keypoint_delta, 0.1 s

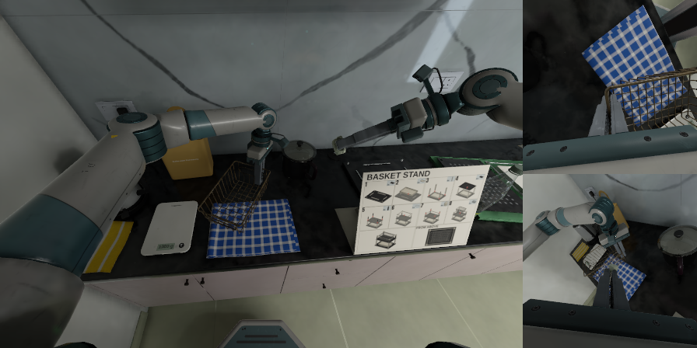R 214 306 403, -79 59 17, 58 61 54, 3. L -12 556 499, -6 99 -15, -38 -16 -91, 5. Base. Head 0 46. Camera 1531, 0 72 69, 100 0 0

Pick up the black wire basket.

R500500500503503502498498497 L491486493512501499500499491 B500500500 E499500
